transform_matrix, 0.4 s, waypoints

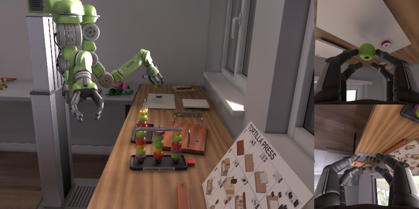R 273 -609 247, 26 -64 -72, 93 38 0, 44, tips 18 -30 147, 18 30 147, -18 30 146, -18 -30 147. L 521 398 153, 41 34 -84, -62 78 1, 36, tips 19 26 146, 18 -26 146, -18 -18 145, -18 18 144. Base. Camera 537 -1549 585, -1 96 -29, 100 2 2
right matrix: -0.273 0.927 0.258 0.273 0.668 0.375 -0.643 -0.609 -0.692 -0.003 -0.722 0.247; gripper: 0.044; thumb: 0.018 -0.030 0.147; index: 0.018 0.030 0.147; middle: -0.018 0.030 0.146; ring: -0.018 -0.030 0.147
left matrix: -0.665 -0.622 0.414 0.521 -0.521 0.783 0.339 0.398 -0.535 0.010 -0.845 0.153; gripper: 0.036; thumb: 0.019 0.026 0.146; index: 0.018 -0.026 0.146; middle: -0.018 -0.018 0.145; ring: -0.018 0.018 0.144
base: 0.000 0.000 0.000

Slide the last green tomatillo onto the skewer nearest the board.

right matrix: -0.273 0.927 0.258 0.273 0.668 0.376 -0.642 -0.609 -0.692 -0.003 -0.722 0.247
left matrix: -0.753 -0.467 0.463 0.507 -0.395 0.884 0.248 0.255 -0.525 0.004 -0.851 0.176; gripper: 0.021; thumb: 0.019 0.021 0.145; index: 0.018 -0.018 0.144; middle: -0.018 -0.017 0.144
